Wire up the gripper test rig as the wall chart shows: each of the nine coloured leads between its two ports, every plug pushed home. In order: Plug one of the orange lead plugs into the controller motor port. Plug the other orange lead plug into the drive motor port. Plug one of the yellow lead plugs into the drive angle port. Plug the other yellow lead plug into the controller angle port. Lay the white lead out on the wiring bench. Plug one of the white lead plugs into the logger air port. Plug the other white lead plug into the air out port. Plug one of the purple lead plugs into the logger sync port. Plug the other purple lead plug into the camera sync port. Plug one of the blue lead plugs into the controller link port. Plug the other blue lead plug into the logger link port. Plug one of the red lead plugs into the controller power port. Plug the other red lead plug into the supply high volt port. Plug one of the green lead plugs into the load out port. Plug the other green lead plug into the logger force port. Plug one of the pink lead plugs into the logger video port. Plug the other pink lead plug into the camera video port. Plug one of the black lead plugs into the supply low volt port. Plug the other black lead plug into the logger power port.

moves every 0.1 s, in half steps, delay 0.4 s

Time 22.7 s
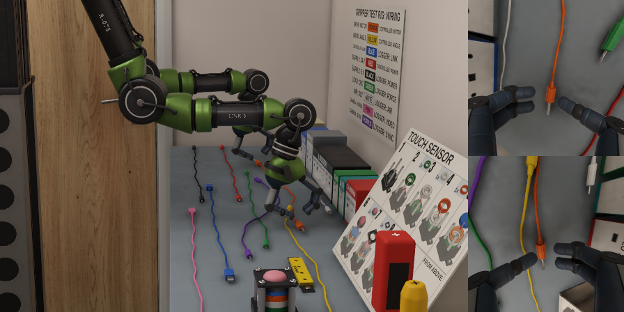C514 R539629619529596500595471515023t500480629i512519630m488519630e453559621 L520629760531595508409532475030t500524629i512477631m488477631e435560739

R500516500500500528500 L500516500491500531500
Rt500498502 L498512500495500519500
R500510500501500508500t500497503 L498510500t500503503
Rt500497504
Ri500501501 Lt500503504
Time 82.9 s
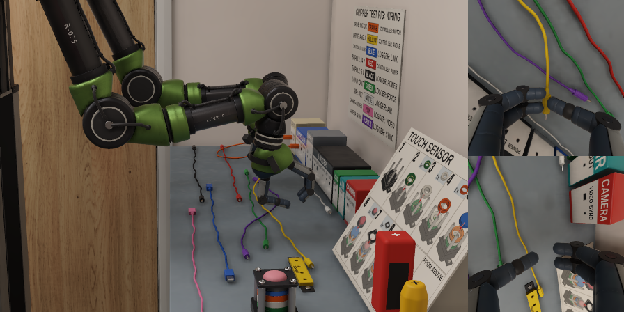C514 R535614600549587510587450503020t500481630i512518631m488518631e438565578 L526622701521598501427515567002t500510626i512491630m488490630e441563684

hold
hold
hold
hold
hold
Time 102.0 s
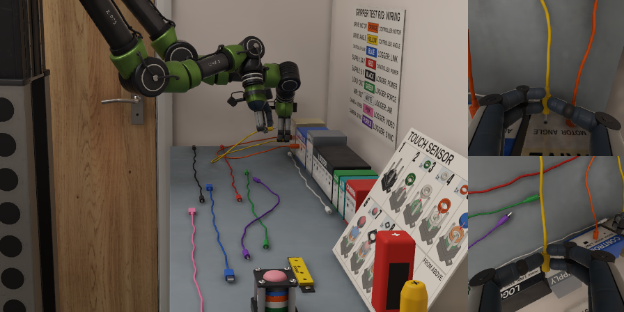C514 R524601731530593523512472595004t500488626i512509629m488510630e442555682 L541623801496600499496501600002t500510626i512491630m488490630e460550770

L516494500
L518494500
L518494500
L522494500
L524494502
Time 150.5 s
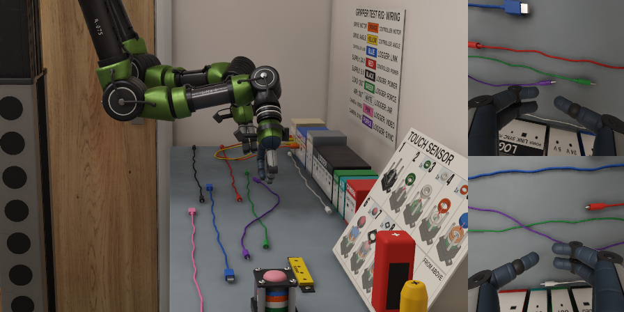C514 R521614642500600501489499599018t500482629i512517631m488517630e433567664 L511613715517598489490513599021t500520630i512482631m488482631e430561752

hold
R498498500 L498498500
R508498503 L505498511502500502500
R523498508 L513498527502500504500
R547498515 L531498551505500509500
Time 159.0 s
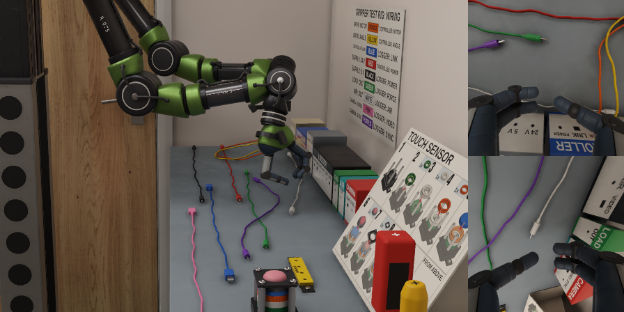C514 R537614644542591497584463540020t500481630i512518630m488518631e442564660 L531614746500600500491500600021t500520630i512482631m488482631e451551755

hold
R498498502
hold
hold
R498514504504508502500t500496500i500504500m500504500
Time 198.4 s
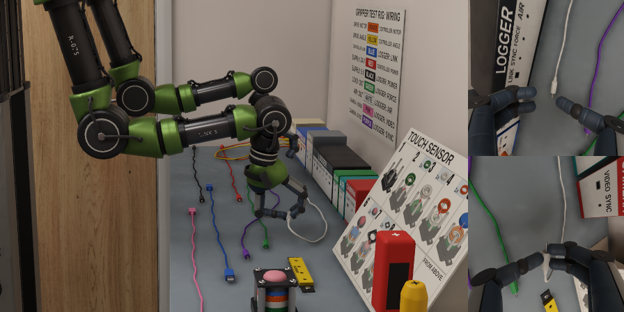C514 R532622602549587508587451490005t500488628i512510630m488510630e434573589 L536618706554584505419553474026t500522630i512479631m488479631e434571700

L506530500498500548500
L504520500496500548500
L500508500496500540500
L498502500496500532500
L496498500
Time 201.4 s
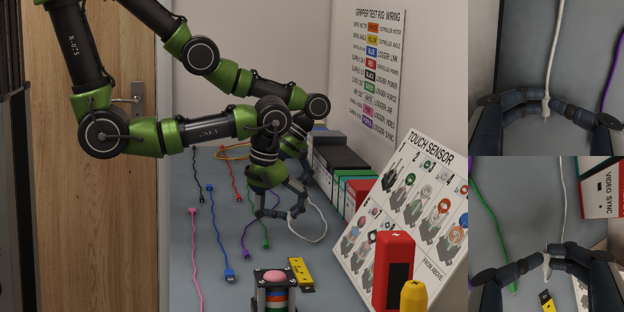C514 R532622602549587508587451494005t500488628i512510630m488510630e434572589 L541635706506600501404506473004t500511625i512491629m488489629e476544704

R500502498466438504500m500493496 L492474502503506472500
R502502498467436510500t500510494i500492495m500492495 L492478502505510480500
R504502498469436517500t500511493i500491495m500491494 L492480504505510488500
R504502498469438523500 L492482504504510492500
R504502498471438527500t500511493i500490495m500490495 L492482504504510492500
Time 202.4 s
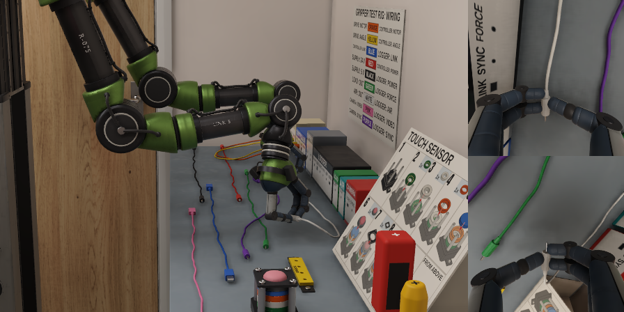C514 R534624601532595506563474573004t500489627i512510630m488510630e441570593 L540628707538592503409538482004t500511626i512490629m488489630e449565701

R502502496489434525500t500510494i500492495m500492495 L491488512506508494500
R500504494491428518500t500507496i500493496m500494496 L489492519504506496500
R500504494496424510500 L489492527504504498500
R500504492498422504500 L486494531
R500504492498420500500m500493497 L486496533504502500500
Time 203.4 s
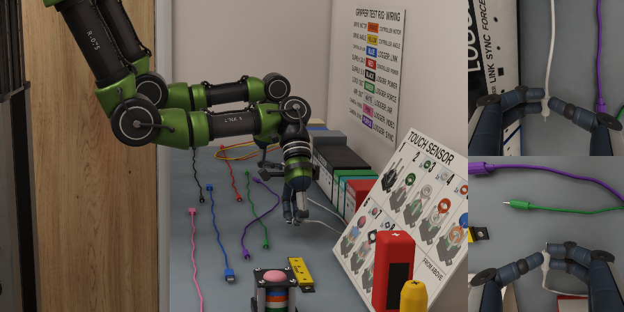C514 R535626599499600500478500598004t500489628i512510630m488510630e448567596 L537624713544590505410544493004t500511626i512490629m488489630e442568702

R502504492500420498500 L486498535506500500500
R502506492500424498500 L486498537
R502508492500430498500 L486498537504500500500
R500514494500444498500 L488498535504500502500
R500518494500460498500 L488498535504502502500
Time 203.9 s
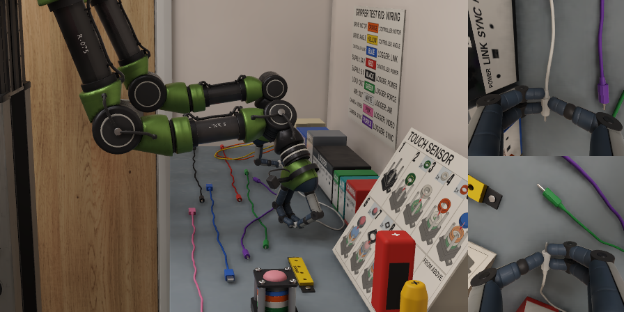C514 R535627598499600500426500567004t500489628i512510630m488510630e438571593 L534624721543590507410544494004t500511626i512490629m488489630e440569704

R498524496500476500500 L488498533
R498524498 L489498529504500500500
R498520500 L491498524
R498514500 L493498516
L496498508502500500500
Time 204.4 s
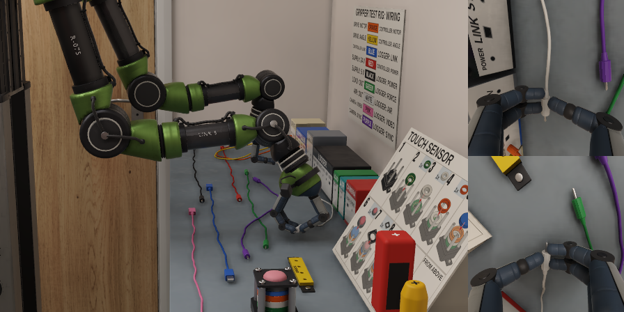C514 R536630597500600499407500536004t500489628i512510630m488510630e434573591 L532624729543590509410543496004t500511626i512490629m488489630e440569705

R498504498500500498500
hold
hold
R498498500
hold
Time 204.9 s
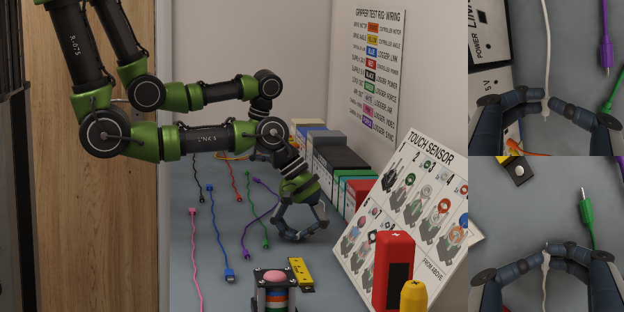C514 R536633597500600500406500534004t500489628i512510630m488510630e434573591 L531624732543590511410543496004t500511626i512490629m488489630e439569706

Rt500506497i500495497m500495497
R498496500t500502499i500498499m500498499
R498490500t500499500i500501500m500501500
R498478500500506500500t500498500i500502500m500502500
R498464500500516500500t500497500i500503500m500503500
R498454500502530500500t500496500i500504500m500504500
R500450500502542500500i500506500m500506500
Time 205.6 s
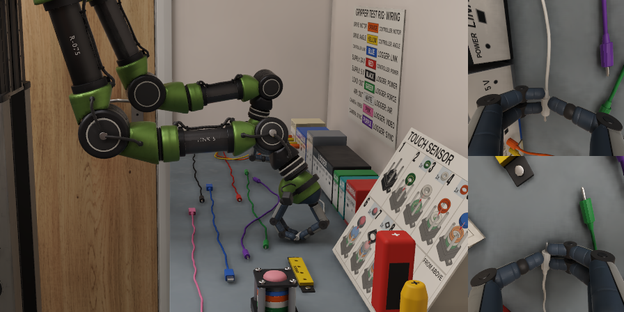C514 R536633597500600500406500534005t500488628i512510630m488510630e433573591 L531624732542590511410543496004t500511626i512490630m488489630e439569706

R498456498500554502500t500497501
R500464498500564502500t500498501
R498476500500568502500t500498501
R498484500500570500500
R498488500500570500500
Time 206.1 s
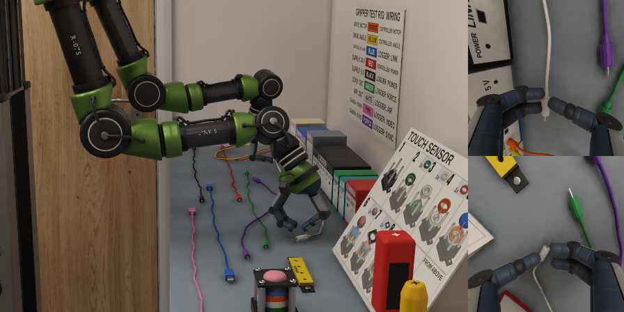C514 R536627597500600500411500546014t500483628i512515631m488515630e434572591 L531624732542590511410543496004t500511626i512490630m488489630e439569706

R498490498498570500500
R498490500498568500500
R498490500500568500500
R498490500502568498500
R498490498502570494500
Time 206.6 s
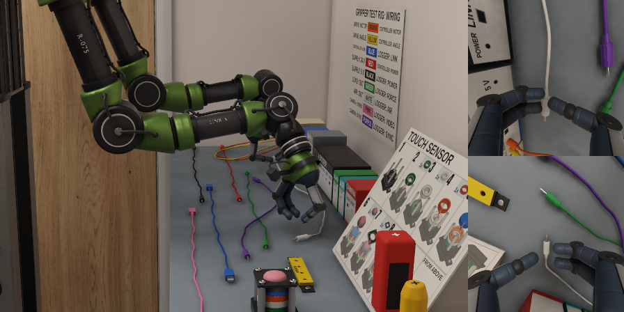C514 R536622597500600501440499580020t500481629i512518631m488518630e440570593 L531624732542590511410543496004t500511626i512490630m488489630e439569706

R496492498507570488500
R496492498509570482500
R494492498511568477500
R494490498513568473500
R494490498517568471500
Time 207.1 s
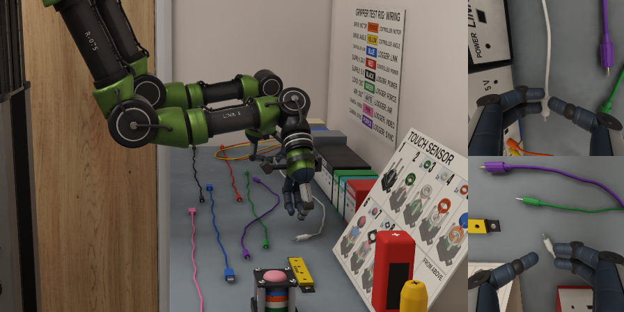C514 R536620597502600501484499599020t500481629i512518631m488518630e447568595 L531624732542590511410543496004t500511626i512490630m488489630e439569706

R496490500522568469500
R494492500524568469500
R494492498525566471500
R494492498527566473500
R494492498529564475500
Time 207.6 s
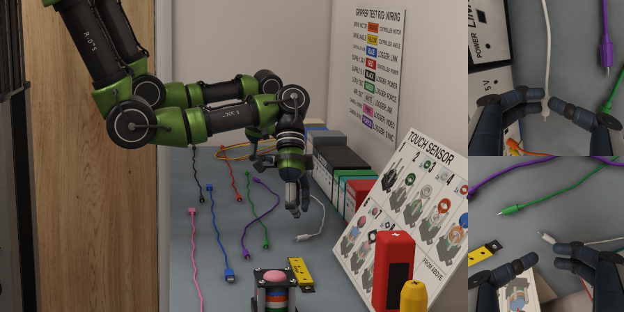C514 R536618597519598504530490595020t500481629i512518631m488518630e446569594 L531624732542590511410543496004t500511626i512490630m488489630e439569706

R496492500531564477500
R496492500531562479500
R496492500533562484500
R496492500533560488500
R496492498534560492500
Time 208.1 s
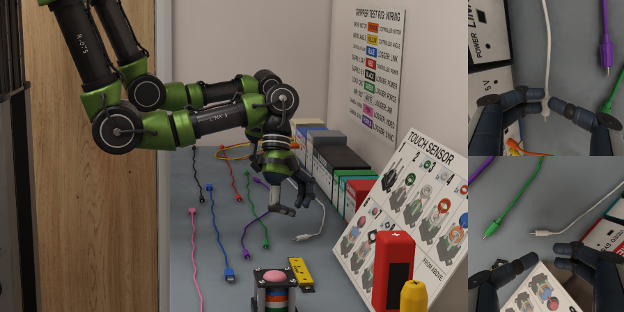C514 R535617597543590507567463565020t500481629i512518631m488518630e438571591 L531624732542590511410543496004t500511626i512490630m488489630e439569706

R496492498534560496500
R498492500534560498500
R498490500534558500500
R498492500532554502500
R498492500528548501500
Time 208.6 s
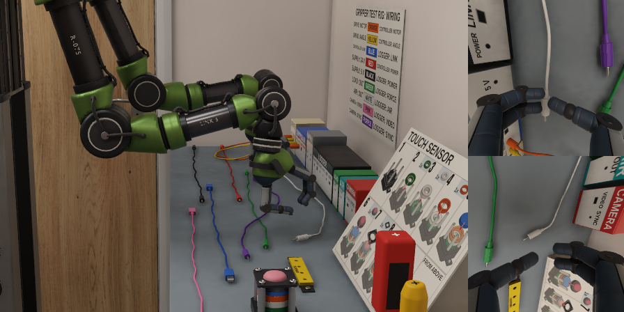C514 R535615597554584505581446523020t500481629i512518631m488518630e434572590 L531624732542590511410543496004t500511626i512490630m488489630e439569706

R498494500522538501500
R498494500516526501500
hold
hold
R498498500502502500500
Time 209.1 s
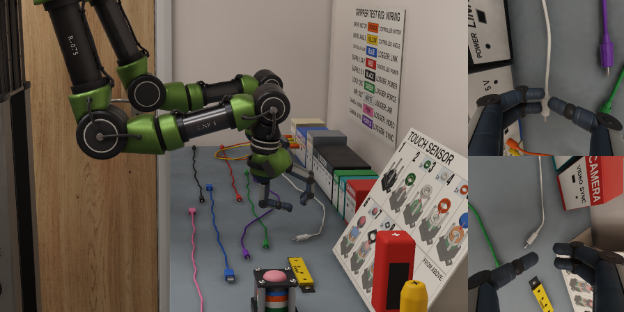C514 R536614597556583503582445483020t500481629i512518631m488518630e434573589 L531624732542590511410543496004t500511626i512490630m488489630e439569706

hold
hold
hold
hold
hold
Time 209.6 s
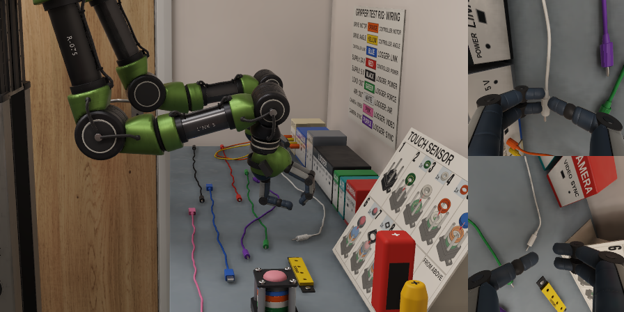C514 R535614597556583502579448469020t500481629i512518631m488518630e433573588 L531624732542590511410543496004t500511626i512490630m488489630e439569706

Lt500491495i500509495m500510495
hold
hold
hold
hold
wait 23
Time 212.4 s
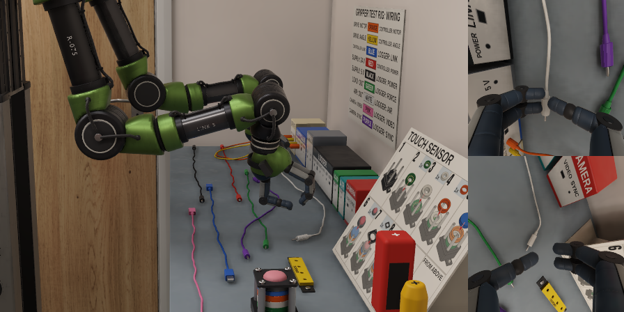C514 R535614597556583502579448469020t500481629i512518631m488518630e433573588 L531624732542590511410543496004t500511626i512490629m488489630e439569706

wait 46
R500504500504506504500t500496500i500504500m500504500
R502508500508512508500
R504518502513524517500
R508526504519536523500
R510532506521544531500
R512532507520548537500
R512532507518550543500
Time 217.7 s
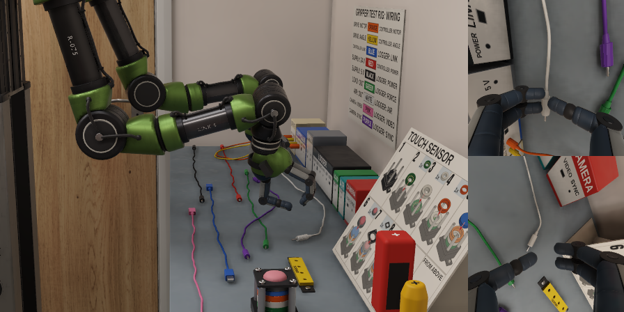C514 R536614597554584502580449467025t500478629i512520631m488520630e434572588 L531624732542590511410543496004t500511626i512490629m488489630e439569706

R512530505516548545500
R512530505512546547500
R510528504510544547500
R510528504506540542500
R508530504504534534500
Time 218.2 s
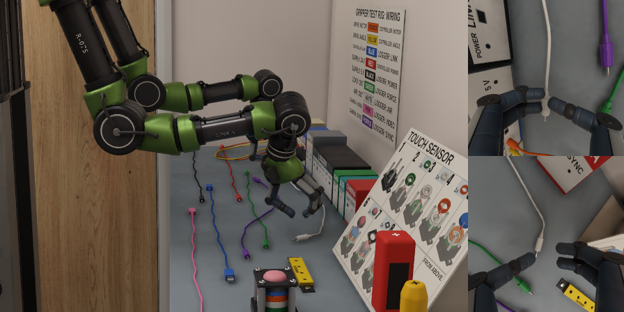C514 R538621598533594500573475436028t500477629i512522631m488522630e447568587 L531624732542590511410543496004t500511626i512490629m488489630e439569706

R504532502501524524500
R500532502
R498526500
R498520500
R498512500
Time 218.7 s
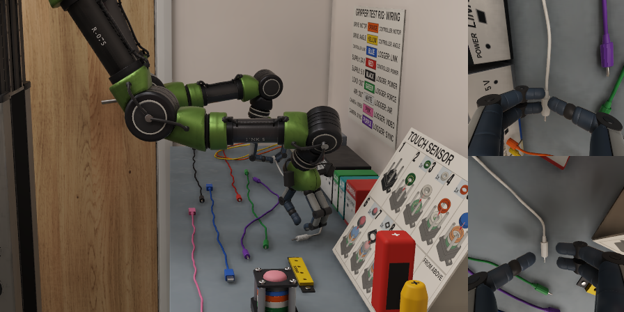C514 R539627599506600500558496418028t500477629i512522631m488522630e460562587 L531624732542590511410543496004t500511626i512490629m488489630e439569706

hold
hold
hold
R498498500
hold
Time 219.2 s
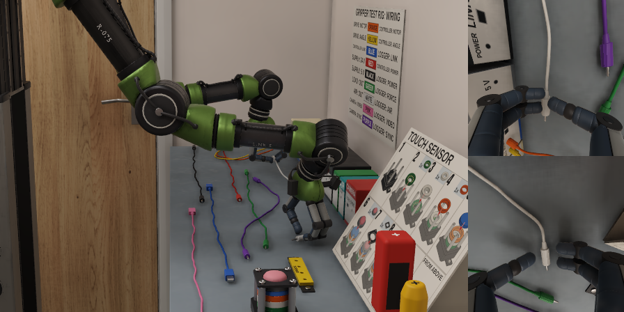C514 R540633599500600500553500415028t500477629i512522631m488522630e464559586 L531624732542590511410543496004t500511626i512490629m488489630e439569706

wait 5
R498512500t500504500i500496500m500496500
R498524500t500505500i500495500m500495500
R498526500t500505500i500495500
Rt500504501i500495500m500495500
Rt500503501i500495500m500495500
Rt500503502i500495500
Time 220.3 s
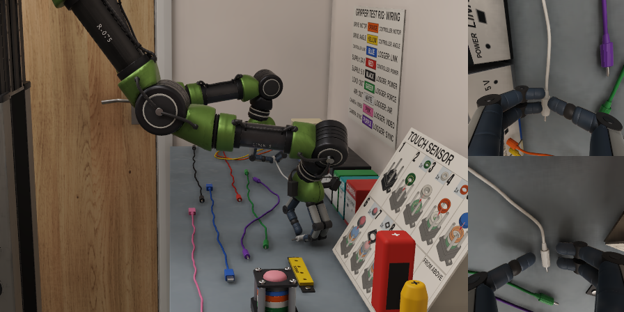C514 R540633599500600500553499415026t500478629i512521631m488521630e464559586 L531624732542590511410543496004t500511626i512490629m488489630e439569706

Rt500502502i500495500m500496500
Rt500502502i500496501m500496501
Rt500497502i500496501m500501501
Rt500500501i500499500m500499500
Rt500505498i500496498m500496498
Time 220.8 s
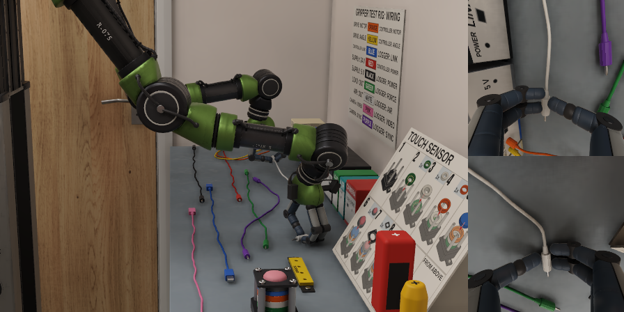C514 R540635600501600500553500415011t500485627i512513630m488514630e465558586 L531624732543590511410543496004t500511626i512490629m488489630e439569706

Rt500510495i500493496m500492496
Rt500511494i500492496m500491496
Ri500492496m500491496
R494510500500500500500 L498496496500502500500
R494506500500500496500 L498492490502508498500
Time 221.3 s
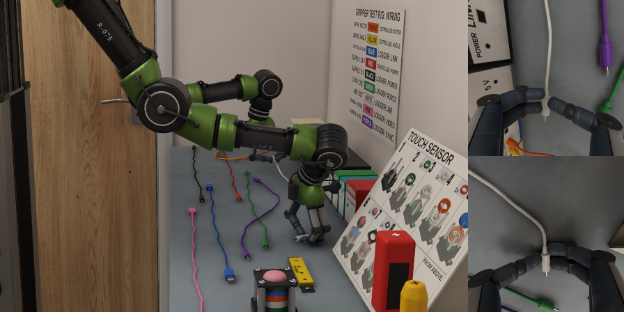C514 R540635600501600500553499415007t500487627i512510630m488512629e465558586 L531624732543590511410543496004t500511626i512490629m488489630e439569706

R494502500501500488500 L499486480506516496500
R492494500501500476500 L500476464514526495500
R492482502500496464500 L501466446520536495500
R492464504498490456500 L499456430524548493500
R494448508494480454500 L500448420526556493500
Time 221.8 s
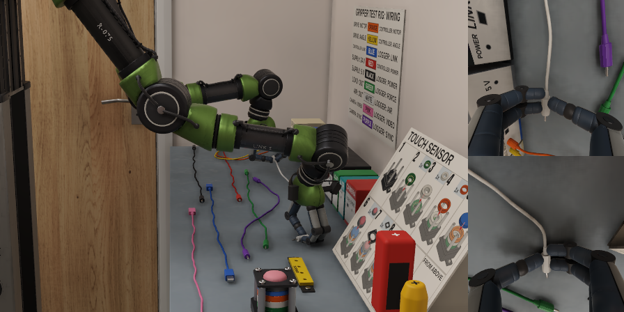C514 R540635599502600499553498415005t500489626i512509629m488511628e463560586 L531623731543590510410544499004t500511626i512490629m488489630e439569705

R493432514490466455500 L500446416526560497500
R495424522486454459500 L502442414526562499500
R497416526482444461500 L504444412524562501500
R497414528478440463500 L504444412524564503500
R493414528476438465500 L504444412524564505500
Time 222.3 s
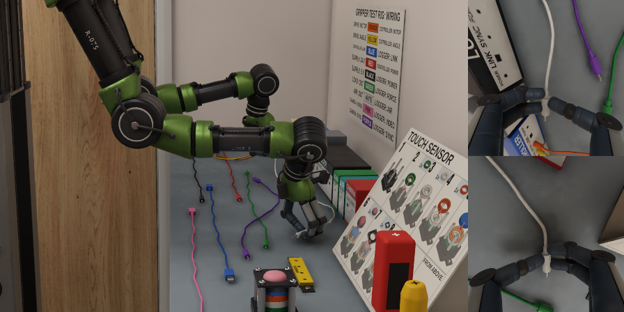C514 R540631600524597499555486418004t500489625i512510630m488511630e450567587 L532617721549587510415545526004t500511626i512490629m488489630e434571701

R489418527474436467500 L502442414522564505500
R483430529472436469500 L502442414522566507500
R478444531467436470500 L502442414519566511500
R472462531465436476500 L504442414519566515500
R468478531463434480500 L504444418517564517500
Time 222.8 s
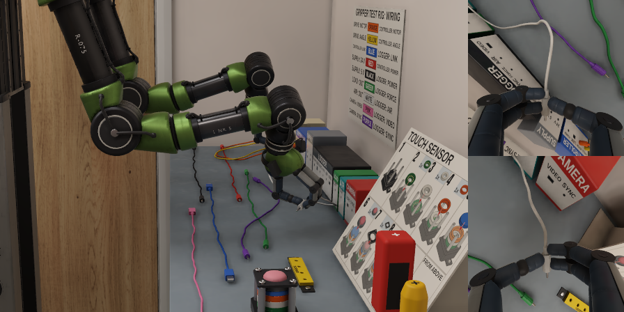C514 R540615605549587502573460445004t500490625i512510630m488511630e440571589 L533606704551586503435536567004t500511626i512490629m488489630e432572696

R464490530463434486500 L506450426515558517500
R462494532461434488500 L503458438513550515500
R462492532460434490500 L502470454509536512500
R462486532460434490500 L499480470506524508500
R462478532460434490500 L499488484
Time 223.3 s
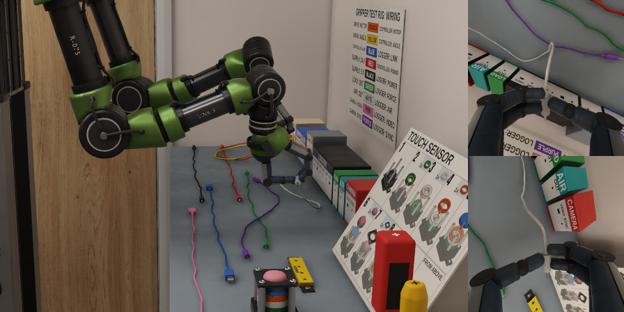C514 R537604611563577509578438491004t500490625i512510630m488511630e433573591 L533594686543590493469521593004t500511626i512490629m488489630e436570691

R462468532460436490500 L498494494502506502500
R462454532461436488500
R462444532461434488500
R462436530463434486500
R464432530463436486500
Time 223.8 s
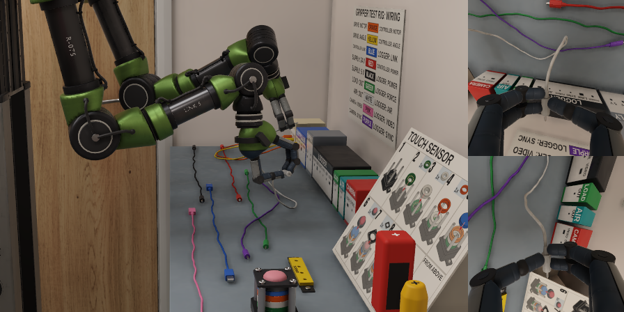C514 R529601618562576518563438547004t500490625i512510630m488511630e426574592 L534589677533594490492513599004t500511626i512490629m488489630e441568688

R465438528465440488500
R471448525468448490500
R477464519476460495500
R483476513484474497500
R490488506492486500500
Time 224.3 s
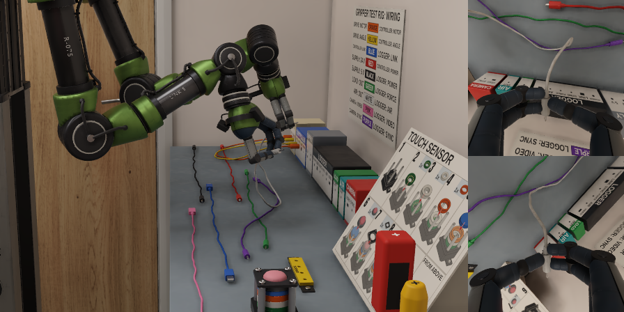C514 R522590624559577525528451583004t500490625i512510630m488511630e422575593 L534588677533594490493513599004t500511626i512490629m488489630e441568688

hold
hold
R498498500
hold
hold
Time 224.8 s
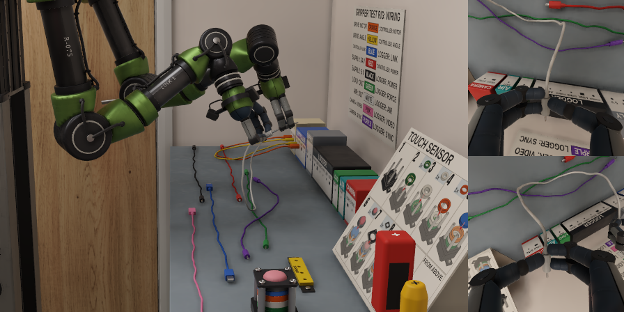C514 R518584627555579528507463593004t500490625i512510630m488512630e422575593 L534588677533594490493513599004t500511626i512490629m488489630e441568688

R498502500 L498502500
R498512500e500514500 L498512500e502514500
R498530500e500532500 L498530500e502532500
R498550500e500548500 L496550500e500548500
R498564500e496556498 L498564500e498556502
R498566502e496556498 L498564500e498558502
R498560502e498556500 L498560500e500556500
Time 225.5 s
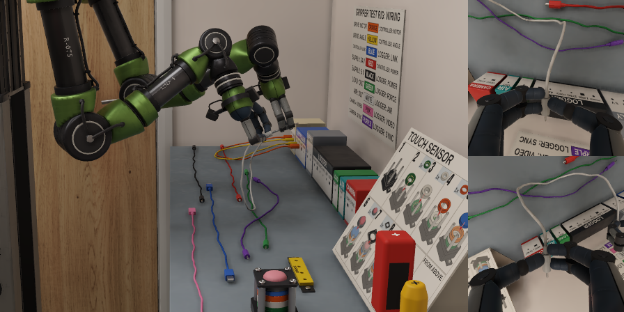C514 R518586627555579528506463593004t500490625i512510630m488512630e421576593 L534590677533594490493513599004t500511626i512490629m488489630e441570688

R498552502e502556500 L496552500e502556500
R498540500e506556504 L496542500e506554498
R498524500
hold
hold
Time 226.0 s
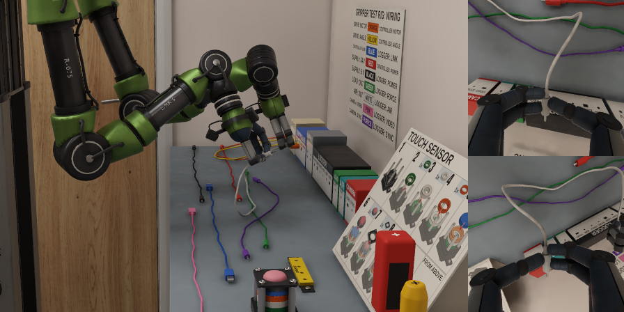C514 R518597628555579528506463593004t500490625i512510630m488512630e421585593 L534602677533594490493513599004t500511626i512490629m488489630e440579688

hold
R498500500500498498500 L498500500
R500500502502498494500 L502500500496504502500
R504500504505500488500 L506500502494508506500
R513500511509500482500 L514504505487514511500
R523500517511500479500 L522510505485518519500
